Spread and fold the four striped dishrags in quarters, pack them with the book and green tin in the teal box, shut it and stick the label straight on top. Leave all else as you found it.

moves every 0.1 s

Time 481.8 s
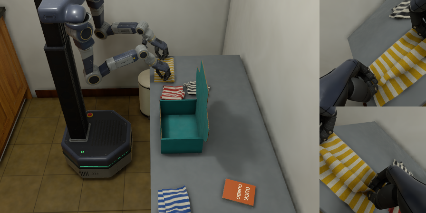C544 R503809637503600500598497518000t516543622i521558625m504558625r487554622l473556609e405781606 L501809686503600499401503512000t516456622i521443625m504444624r488448622l472445610e405779722

Rt500505498i500495498 Lt499505501i500499500m500497501r500493500l500494500
R498500500t500501499i500497499m501499499r500502500l500502500 Lt499511502i500496500m500495501r500491500l500493500
Rt499494501i500501500m500502500r500506500l500506500 L498502501t499511502i500495500m500494501l501494499
R497499499t499487502i500506501m500507501r500508499l500506500 L497500500t499512501i500492500m500493500r500493500l500493500
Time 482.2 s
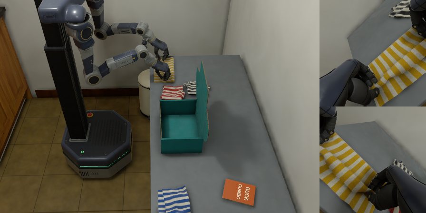C544 R503810637503600500598497518004t516540623i521559625m504559624r487558622l473560609e405781606 L501809686503600500401503512011t515466624i521439625m504440625r488439622l473438609e405779721

R496499499i500505501m500505501r500507500l500507500 L496499500t500506501i500496501m500495501r500496500
R496499499t499487501i500509500m500508500r500510500l500508500 L495499500t500509500i500493500m500492500r500493500l500492500
R496500499t500493501i500503500m500503500r500505500l500506500 L495499500t500505500i500497500m500496500r500496500l500495500
R495500499t500487500i500508500m500508500r500509500l500510500 L495500500t500508500i500493500m500492500r500492500l500492500
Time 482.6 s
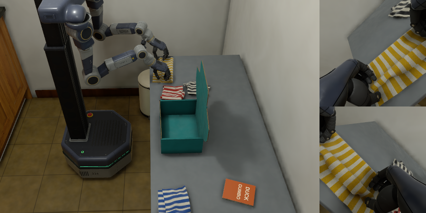C544 R501809637503600501598497518024t515527624i521567625m504567625r487567621l473568609e404781605 L499809686503600500401503512027t515475624i521433625m504432625r487432622l472430609e402780718

R495500499t500492500i500503500m500503500r500503500l500505500 L495500500t500503500i500497500m500497500r500497500l500496500
R495500499t500486500i500508500m500508500r500508500l500508500 L495500501t500508500i500493500m500493500r500493500l500493500
R495500499t500489500 L495500500t500508500
Rl500504500 Lt500508500
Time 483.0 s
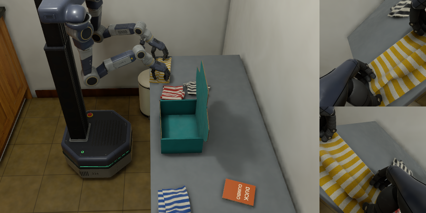C544 R499809637503600500598497518046t516514624i521575625m504575625r487576622l472577609e403781604 L498809686503600500401503512042t515482624i521425625m504425625r487424622l472422610e399780714

R498500500 Lt500506500
hold
Rt499500500i500499500r500497500l500498500 Lt500502500
Rt500509500i500496500m500498500r500494500l500494500 Lt499501500
Rt500515499i500493499m500497499r500494500 Lt499496500i500501500r500505500l500505500
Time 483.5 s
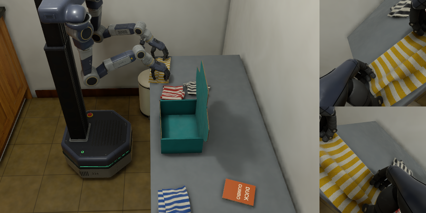C544 R499809637503600500598497518046t515514624i521574625m504575625r487573621l472575610e403781603 L498809686503600500401503512045t516485624i521425625m504424625r487424622l472422609e399780714

Rt501517498i500493499m500496499 Lt500490499i500504500m500502500
Rt500511499i500495499m500496500r500496500l500497500 L499500501t501485498i500506499m500503499
Rt499492501i500507501m500503501r500506500l500506500 Li500506499m500504499r500503500l500503500
Rt499489502 Lt500496500m500503500r500504500l500504500
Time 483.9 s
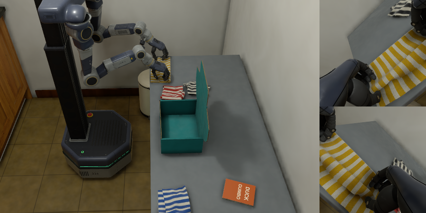C544 R499809637503600500598497518028t516527623i521569625m504572625r487570622l472572610e403781603 L498810686503600500401503511028t516471623i521430624m504427624r487429622l472427609e399780713

Rt499490501 L498500499t499501501r500504500
Rt500493501 Lt499503501i500500501m500502501r500504500l500503500
Lt499503501l501503500
Rt500496500 Lr500502500
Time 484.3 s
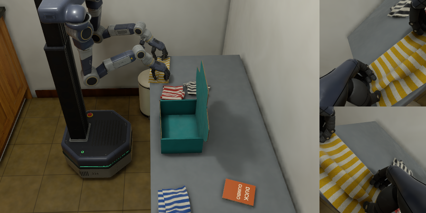C544 R499809637503600500598497518043t515518625i521576626m504576625r487576622l472578610e403781603 L498810686503600500401503512027t515472623i521431625m504429625r487434622l472432610e398780713

L499500500i500501500m500502500r500502500l500503500
R499499500t500497500l500501500 L499499500r500502500
R499496500 L499496500500501499500
R499491500i500501500m500501500r500501500l500501500 L499492500r500501500
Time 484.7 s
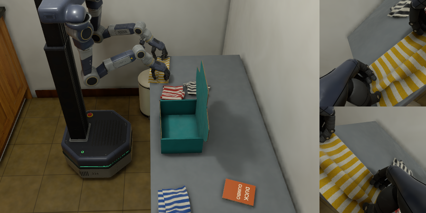C544 R499809637503600500598497518046t515515624i521576626m504576625r487576622l472578610e403781604 L498809686504600500401504512027t515474624i521432625m504431625r488436622l472434610e398781713

R499486500501498499500t500501500 L499487500500501498500t500502500i500498500m500499500r500498500l500498500
R499484500501497499500t500501500i500502500m500502500r500502500l500502500 L499484500500502497500t500508500i500492500m500493500r500492500l501490500e502499507
R499486499500496500500 L498484500500503498500l501490500
R500487500500495500500t500499500i500502500m500502500r500502500l500502500 L498484501500503498500r500491500l500491500
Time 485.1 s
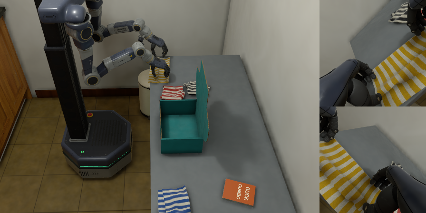C544 R499803637504600501597496522047t515515625i521577626m504577625r487578621l472580610e404781605 L498803686507600500401507515039t515480624i521426625m504426625r487430622l473426610e400780716

R500490502500493500500 L499485502499504498500r500494500
R500492503500490500500i500502500m500502500r500502500l500502500 L499486506500504498500
R500492505500488500500t500499500 L499486509500504498500
R501493506500486500500t500498500i500502500m500502500r500502500l500502500 L500488511500505499500
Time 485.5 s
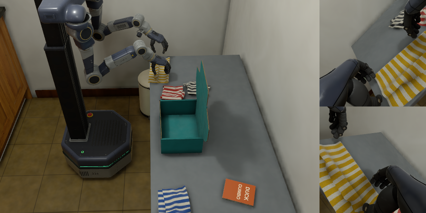C544 R499799638503600502593496536050t515514625i521579626m504580625r487580621l472582610e407780607 L498796689510600499403510521043t515482624i521424625m504424625r487424622l472422610e400780719

R501494507500485499500 L500489513500505499500
R502495508500484499500t500498500i500502500m500502500r500502500l500501500 L500490514499505499500
R502496509500483500500 L500490515499505499500
R501496509500483500500t500498500r500502500l500501500e513496513 L500490515500505499500
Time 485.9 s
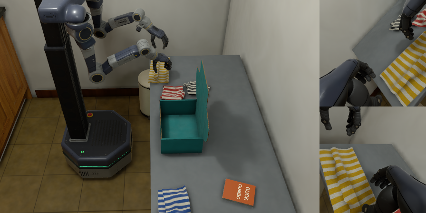C544 R501797642503600502582496558054t515512625i521581626m504582625r487582621l472584610e411780610 L498792695511599497405511529043t515482624i521424625m504424625r487424622l472422610e402778725

R501497510500483500500i500501500m500501500e513496512 L500491515500505499500
R501498510500483500500i500502500m500502500l501502500 L500491515500504499500
R502499509500484500500r500501500 L500491514500504500500
R502499509500485500500t500499500r500501500 L500491512500504500500
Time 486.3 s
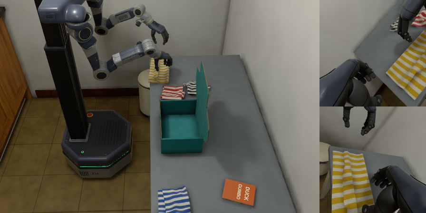C544 R502796647503600503564496577057t515511625i521583626m504583625r487583621l473586610e417778614 L499788702512599496407512535043t515482624i521424625m504424625r487424622l472422610e403776731

R501500508500486500500r500501500 L500492511500503499500
R501501508500486500500t500498500i500501500m500501500r500501500l500501500 L500492511500503499500
R501501509500485500500r500501500 L500491511499504500500
R501501509501485500500i500501500m500501500r500502500l500501500 L501491511500504500500e504492517
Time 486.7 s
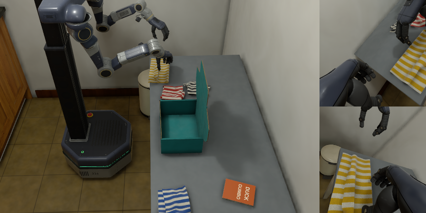C544 R503796651502600503545497589059t515510625i521584626m504584625r487584621l473587610e423776617 L499784707512599495409513540043t515482624i521424625m504424625r487424622l472422610e404774737

R501503510501486500500 L501492511500503499500e503492515
R501504510500486500500t500499500i500501500m500501500l500501500 L500492510500503499500
R501504509500486499500 L500492510500503500500
R502504509500486500500t500498500i500502500m500502500r500501500 L501492510500502500500
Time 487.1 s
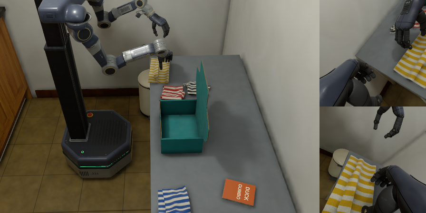C544 R504798655501600504524496597061t515509625i521585626m504585625r487586621l473588609e429773619 L500781712512599494412514545043t515482624i521424625m504424625r487424622l472422610e406771742

R502505509500487500500i500501500 L501493509500502500500
R501505508500489500500i500501500l500501500 L501494508500502500500
R500504506500491500500 L500495506
R500503505500492500500 L499496504500501500500
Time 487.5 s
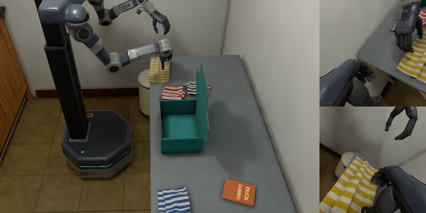C544 R505801659500600503506497600064t515507625i521586626m504586625r487586621l473589609e434771620 L501779716512599494413514547043t515482624i521424625m504424625r487424622l472422610e407768746

R500502504501494499500 L499497504
R499502502501496500500 L500498502500501500500
hold
L499499499
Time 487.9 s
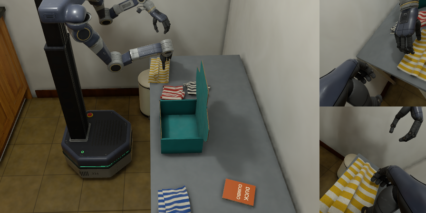C544 R505802661500600504500496600064t515507625i521586626m504586625r487586621l473588609e436770620 L501778717512599493413514548043t515482624i521424625m504424625r487424622l472422610e407768747

hold
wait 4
L499499498
hold
hold
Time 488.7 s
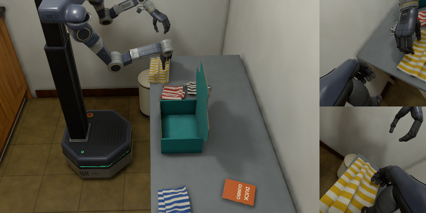C544 R505802661500600504500496600064t515507625i521586626m504586625r487586621l473588609e436770620 L501778717512599493413514548043t515482624i521424625m504424625r487424622l472422610e407768747

R497501499500501499500
R494502499499503499500
R492504499499504500500
R492506498500504500500
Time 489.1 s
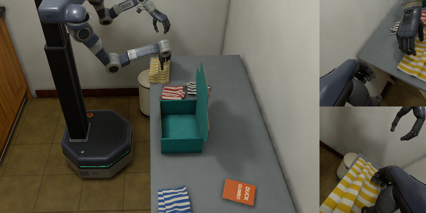C544 R502803661501600503504497600064t515507625i521586626m504586625r487586621l473588609e433771620 L501778717512599493413514548043t515482624i521424625m504424625r487424622l472422610e407768747

R493507498
R495508499500502500500
R497508499
R497508499
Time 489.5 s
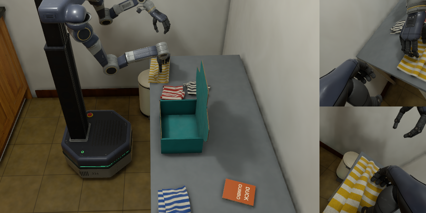C544 R501807660501600503507497600064t515507625i521586626m504586625r487586621l473588609e430773618 L501778717512599493413514548043t515482624i521424625m504424625r487424622l472422610e407768747

R498507499
R499505499
R499503499
hold
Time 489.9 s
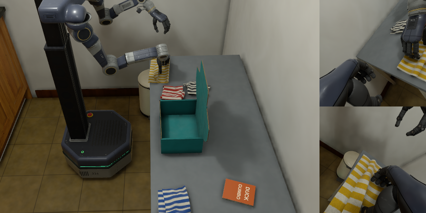C544 R501809660501600503507497600064t515507625i521586626m504586625r487586621l473588609e429773618 L501778717512599494413514548043t515482624i521424625m504424625r487424622l472422610e407768747

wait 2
R499500499
R499501499
R499502499
R499503499
Rt501502500m500499500r500495500l500495500
Rt501508500i500497500m500498500l500495500
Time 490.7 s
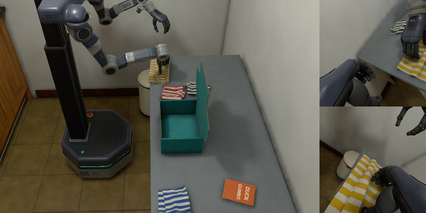C544 R501809660501600503507497600064t515507624i521586626m504586625r487584621l473584611e429773618 L501778717512599494413514548043t515482624i521424625m504424625r487424622l472422610e407768747

R499503499t501514500i500494500m500496500l500497499
Rt501516499i500493499m500496499r500498500l499501498
Rt501515498i500493499m500495499r500497500l499499498
Rt501513498i500493499m500493499r500494500l499496499
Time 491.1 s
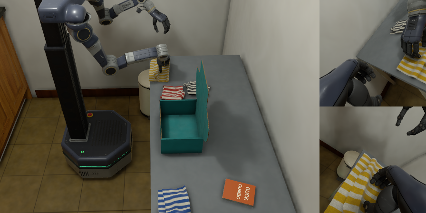C544 R501810660501600503507497600043t515521623i521578625m504581624r487580621l472581609e429773618 L501778717512599494413514548043t515482624i521424625m504424625r487424622l472422610e407768747

R499503500t501511499i500493500m500493500r500493500l500494500
Rt501509499i500494500m500494500r500493500l500494500
R499503499i500495500m500495500r500494500l500494500
Rt500502500m500496500r500494500l500494500
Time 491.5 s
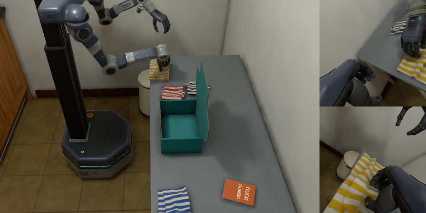C544 R501810660501600503507497600028t516529622i521571625m504573624r487571621l472573609e429773618 L501778717512599494413514548043t515482624i521424625m504424625r487424622l472422610e407768747

Rt500499501i500498500
R498504499t499497501r500497500l500497500
hold
Rt499495501i500501500r500501500l500501500
R499504499t500496501m500501500r500499500l500499500
Rt500502500i500498500m500499500
